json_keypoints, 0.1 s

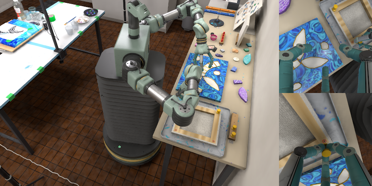R 363 -159 72, -4 9 -100, -32 94 10, 7, tips 0 -10 145, 9 6 146, -11 7 146. L 459 17 190, 22 -41 -89, -24 -90 36, 70, tips 0 43 147, 37 -22 147, -37 -22 147. Base. Camera 213 -1077 1074, -10 68 -73, 99 14 0
{"right": {"points": [367.8, -169.5, 191.0, 367.4, -171.1, 70.3, 358.9, -146.0, 72.9], "thumb": [0.0, -10.0, 145.3], "index": [9.4, 5.6, 145.9], "middle": [-11.1, 6.5, 145.6]}, "left": {"points": [432.6, 66.5, 295.9, 447.5, -23.5, 205.9, 469.5, 57.6, 173.4], "thumb": [0.0, 43.5, 146.8], "index": [37.0, -21.5, 146.7], "middle": [-37.0, -21.5, 146.7]}, "base": [0.0, 0.0, 0.000]}

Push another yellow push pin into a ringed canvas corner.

{"right": {"points": [370.1, -174.1, 182.4, 370.3, -176.7, 60.9, 357.9, -139.9, 66.4], "thumb": [0.0, 11.5, 130.7], "index": [-20.5, -9.7, 121.9], "middle": [17.0, -8.6, 123.6]}, "left": {"points": [432.3, 66.7, 296.0, 447.3, -23.6, 206.1, 469.3, 57.8, 173.5], "thumb": [0.0, 44.3, 147.0], "index": [37.2, -22.0, 147.0], "middle": [-37.2, -22.0, 146.9]}, "base": [0.0, 0.1, 0.000]}
